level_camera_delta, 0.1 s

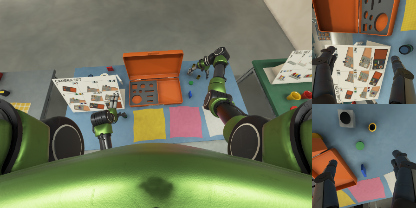R 334 796 559, 0 100 0, 97 0 -26, 126, tips 0 -75 146, 12 74 147, -12 74 147. L -256 743 282, 2 58 81, 1 81 -58, 126, tips 0 75 145, 12 -74 147, -12 -74 147. Base. Head 0 69. Camera 939, 0 93 36, 100 0 0

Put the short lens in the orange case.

R500500500 L501504499496496497500t500495502i500504501m500504501 E500499
